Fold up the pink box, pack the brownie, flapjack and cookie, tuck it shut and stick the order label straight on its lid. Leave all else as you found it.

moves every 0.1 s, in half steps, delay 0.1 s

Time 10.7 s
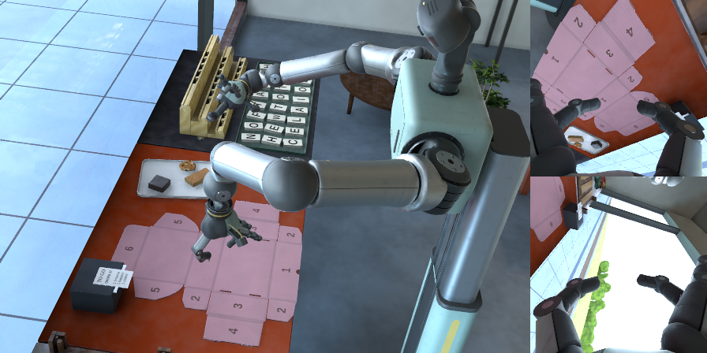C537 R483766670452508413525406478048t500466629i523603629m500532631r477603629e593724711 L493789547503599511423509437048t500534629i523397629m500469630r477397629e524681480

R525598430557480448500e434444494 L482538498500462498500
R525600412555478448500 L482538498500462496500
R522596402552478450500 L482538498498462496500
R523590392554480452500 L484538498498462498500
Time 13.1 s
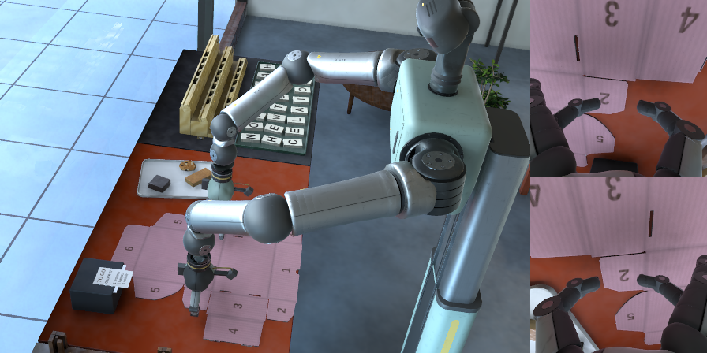C537 R491831627499600491489491401048t500466629i523603629m500532631r477603629e543722673 L483831547501600509488509401048t500534629i523397629m500469630r477397629e519711494

hold
R502504500 L500506504
R502520504 L498522514
R501530508 L500532518
R501524506 L503524512
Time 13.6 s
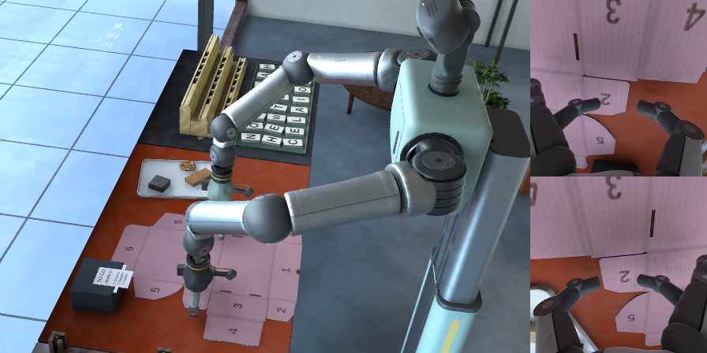C537 R491834628499600491489491401048t500466629i523603629m500532631r477603629e544724671 L482834549501600509489509401048t500534629i523397629m500469630r477397629e519715497

R502514502 L502512504
R502508498 L502508498
L502508496
hold
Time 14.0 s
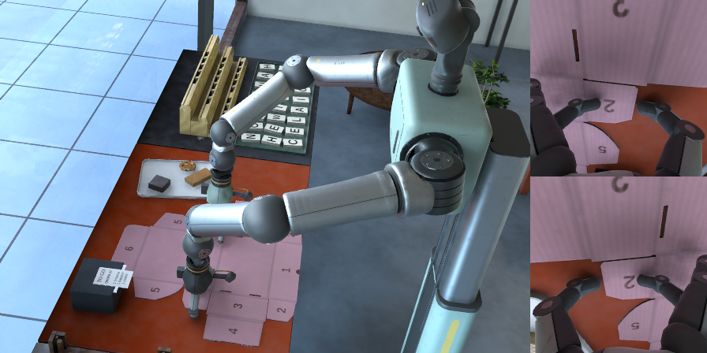C537 R491836628499600492488492401048t500466628i523603629m500532631r477603629e543725670 L482837550501600509489509401047t500533628i523397629m500469630r477397629e519716499

R502502498t500500501 L504502500
Lt500501502
hold
L502502498
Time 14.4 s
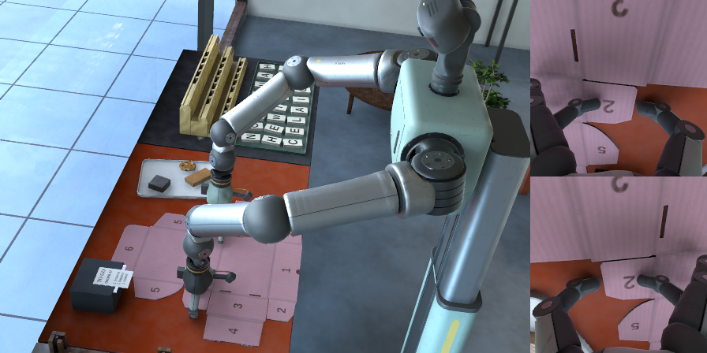C537 R491836628499600492489492401048t500466628i523603629m500532631r477603629e543725670 L482837550501600508489509401047t500533628i523397629m500468630r477397629e519716499

hold
Rt500501501 Lt500501502
hold
R502502496 L504504502
R501504490 L503504510
R500504484 L504506519
R500504480 L506506521t500501502
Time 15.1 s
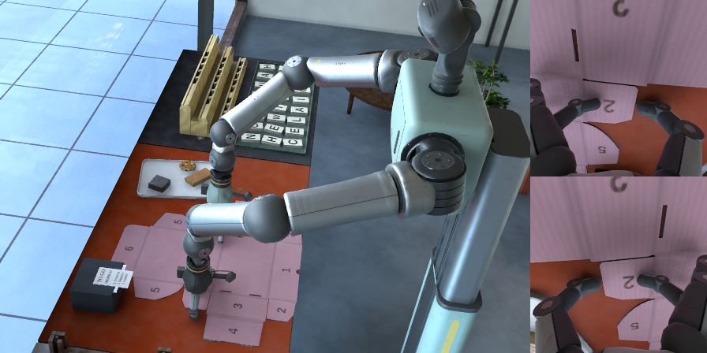C537 R490837627499600492489492401048t500466628i523603629m500532631r477603629e543725669 L482837551501600508489508401048t500534629i523397629m500468630r477397629e519717500

R502502482 L506504519
R502498486t500502501 L504500515
R501492490494498501500 L505494511t500496501
R503482490492500501500t500505501 L505484509508500499500t500494501
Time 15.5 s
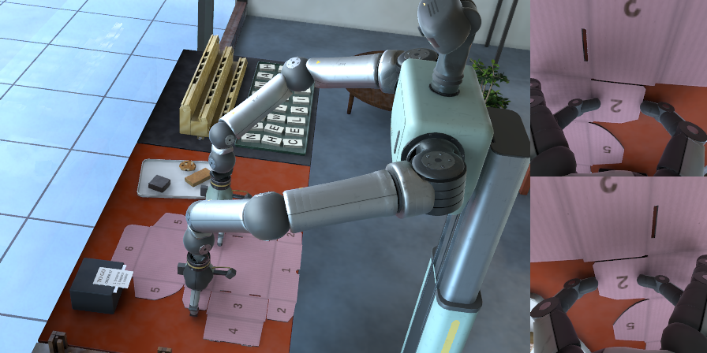C537 R490836626499600492489492401052t500463630i523603629m500532631r477603629e543725669 L482837553501600508489508401053t500539630i523397629m500468630r477397629e518716501

R501472488488500503500t500506500 L505472511514500498500t500493500
R502460486479500504500t500507500 L505460513523500497500t500492499
R502452482471500505500t500508499 L506452519529500497500t500490499
R501450472467498504500t500510498 L509452527532502498500
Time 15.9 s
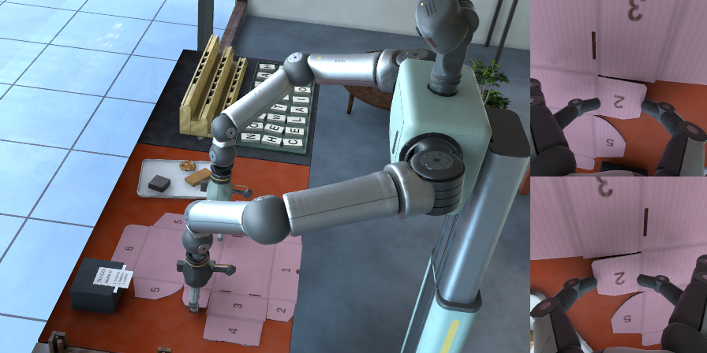C537 R490830625498598481488481402053t500461632i523603629m500532631r477603629e547723678 L482831554503598518489518402054t500540632i523397629m500468630r477397629e520713491

R498454464465498504500t500511498 L510454535537502496500t500488498
R498460453461498505500t500513498 L509460545541502495500t500486498
R497468445457498505500t500513502m500503503 L510466554543502493500t500485501m500497504e516514468
R495474439453498504500t500513503m500503504 L510474564547502494500t500483502e515524476
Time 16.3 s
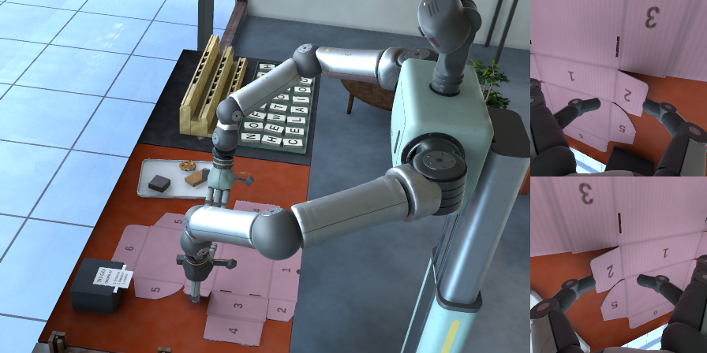C537 R490819620494591459489459409053t500461630i523603629m500532631r477603629e552722685 L482820558504591540490541409056t500541631i523397629m500468631r477397629e523712481

R497490443453498504500t500507507m500503504 L510488564549502494500t500487505m500497504
R497502457453500504500t500499510m500503505 L508504547547500494500t500497509m500497505
R498504466453500506500t500498504m500496496 L507504539547500496500t500500503m500503496
R501500472457500507500t500496501m500499499 L509500527545500495500t500504501m500501499
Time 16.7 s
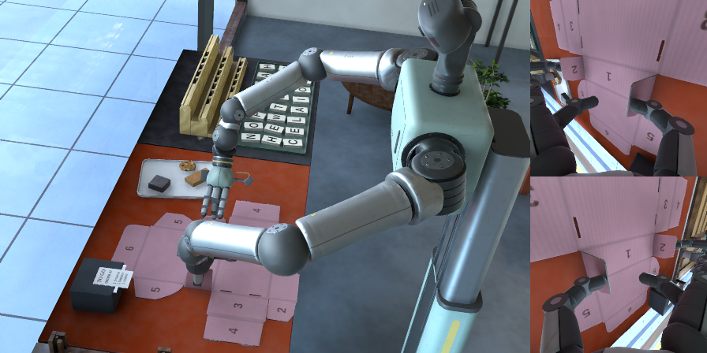C537 R488816608492570429492429430046t500472637i523603629m500536636r477603629e557730687 L483817571509570570492571430044t500526636i523397629m500465636r477397629e527721476

R505506478459500507500t500498495m500497496 L510504517543500495500t500502494m500504495
R506514485461500505500t500494499m500502502 L507512509539498497500t500506498m500499501
R503520492467500504500t500492501m500503504 L502520504532500498500t500504494m500502497
R500522496477500503500t500487507m500507508 L500524502522500499500t500507500m500498502
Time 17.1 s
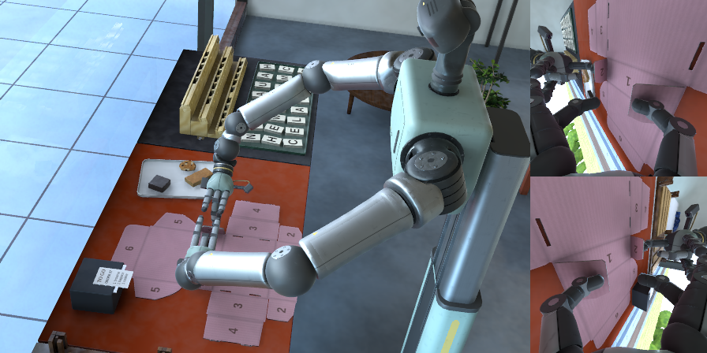C537 R488818605491550414494413450048t500469634i523603629m500535634r477603629e560739684 L485818574510550586495587450044t500529632i523397629m500467633r477397629e532733477

R500522498486500502500t500485511m500508511 L502522504514500498500t500511507m500494506
R502522498t500485509m500508509 L504520502t500515513m500493510
R502518498t500491505 L504518500t500517513m500494510
Rt500495501 Lt500514509m500493508
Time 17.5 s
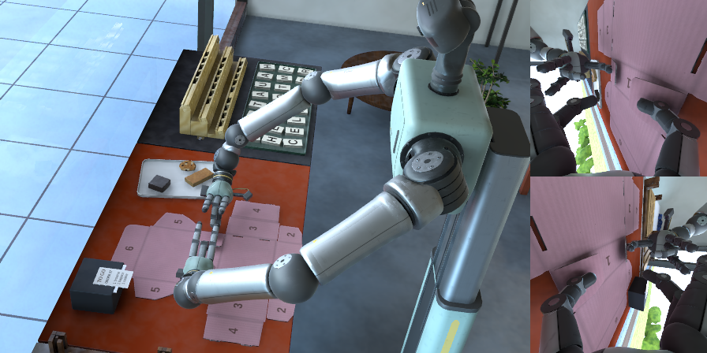C537 R488822604490542410496409459071t500456645i523603629m500546646r477603629e559742680 L484822574511542590495591458063t500540641i523397629m500459642r477397629e533738480

R505500507502500498500t500481500m500495496 L501500490t500502501m500505494
R506472531506500499500t500484500m500491491 L500476470494500499500t500497494
R510450554512502497500t500489499m500489487 L498448449490498501500t500507499m500507490
R517438558514502498500t500499498m500496493 L501436442488500503500t500506501m500503494
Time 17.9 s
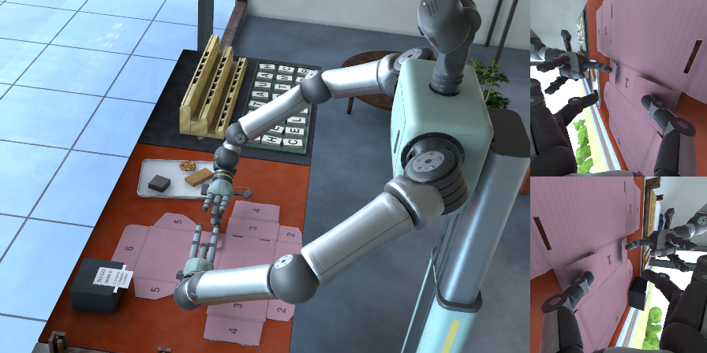C537 R488818609490545411495411455074t500446646i523603629m500538640r477603629e562738686 L484819570510545589495589455060t500542643i523397629m500464637r477397629e534733473

R529450556518500498500t500507499m500497493e520444553 L513450439481500504500t500502502m500503495
R544476556529498497500t500509499m500498496 L530476437471500505500t500495496e504434454
R556498555537500494500t500511494 L542500435463500504500t500492492m500501498e507438461
R562512556541500493500t500512490 L547512429457500503500t500496495
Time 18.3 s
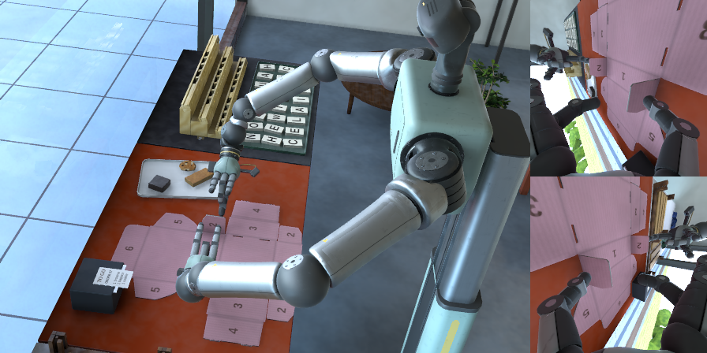C537 R497811623491563423493422437060t500454644i523603629m500532631r477603629e569727698 L489812555508563577493578437056t500542641i523397629m500468631r477397629e536719461

R565518560543500493500t500509489 L549518425455502503500t500496494
R569522561545500493500 L552520424455502505500t500495493
R565526558547498494500t500503495 L549526429455500505500t500495493
R556532549547498494500t500502496 L542534439453500504500t500496496m500502499
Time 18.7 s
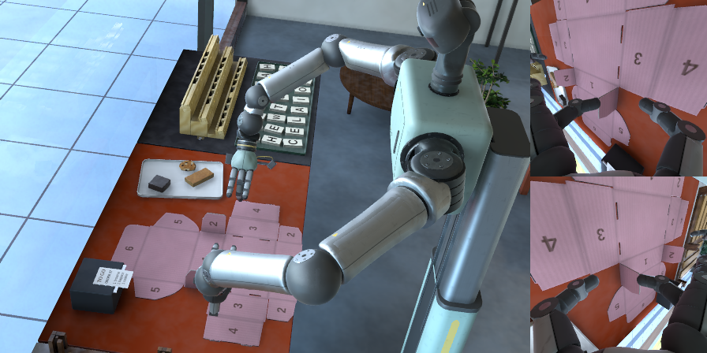C537 R509816635493583445490444418050t500464633i523603629m500532631r477603629e575720704 L498817540506583556491556418050t500536634i523397629m500468631r477397629e539711455

R545540542547500494500t500503500i500499501m500496498r500499501 L535542446451500506500t500497501i500503503m500508498r500503503
R540548539547500494500t500498503m500500499 L530548453451500506500t500501500i500500501m500499500r500500501
R536552535545500493500t500501499m500500499 L527552459455500505500t500501499m500497501e464504546
R529556526535500496500t500500498m500502501 L522554466463500504500t500500497m500496501
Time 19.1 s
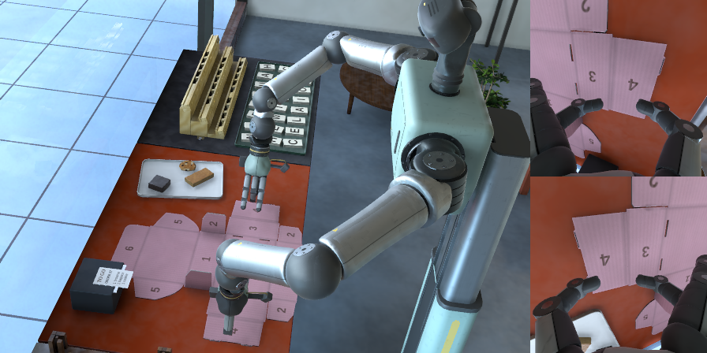C537 R519827646498598480489480403048t500465632i523602629m500531630r477602629e571720702 L506828526502598520489520403047t500534631i523398630m500470630r477398630e535710461

R520548517523500497500t500501497 L515548478475502503500t500500498i500499499r500499499
R513526510512500499500i500501499r500501499 L509526489
hold
R502498498500500500500 L502498500
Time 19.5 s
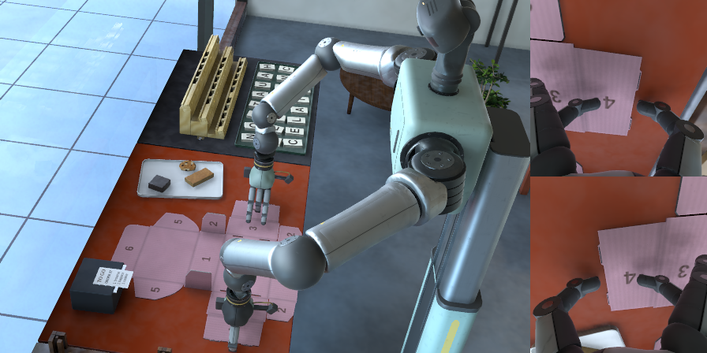C537 R522834649499600491489491401048t500466629i523602629m500532631r477602629e569723700 L507835523501600509488509401048t500534629i523399630m500468631r477399630e532713465

hold
hold
R502510498 L500512500
R504520497 L500522500
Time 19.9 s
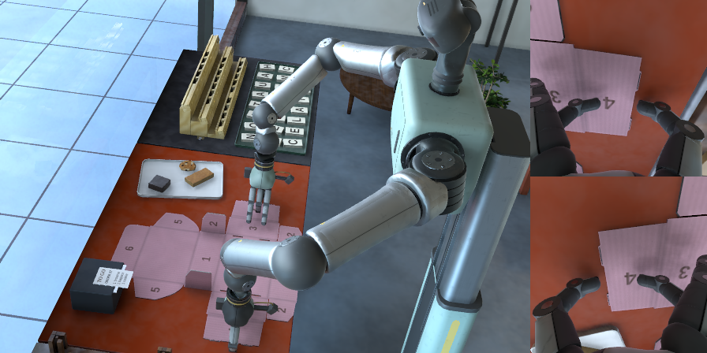C537 R522834649499600491489491401048t500466629i523603629m500532631r477603629e569724699 L507835523501600509488509401048t500534629i523399630m500468631r477399630e532714466

R505516491 L502516504
R502506484 L503508512
R500506480t500500501 L504508519
R498506482e485502490 L504506519t500500502
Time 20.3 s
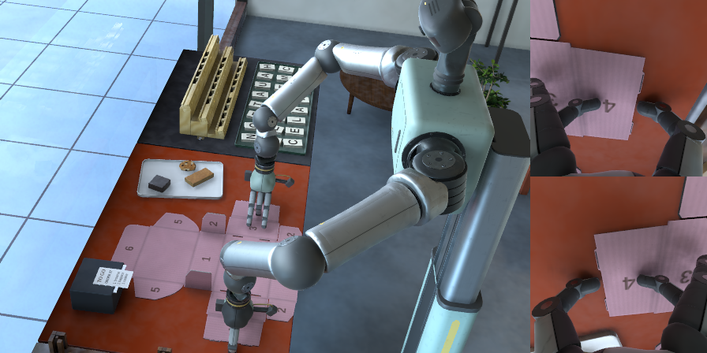C537 R522836647499600491489491401048t500466628i523603629m500532630r477603629e567725698 L507837525501600508488509401048t500534627i523399630m500469630r477399630e531715468

R499502488t500501502 L504502515
R499496490494500501500 L505498511506500499500t500498502m500498501
R499486490492500501500 L505488511510500499500t500496502
R499476490490500501500t500504501 L505478511512502499500t500495502
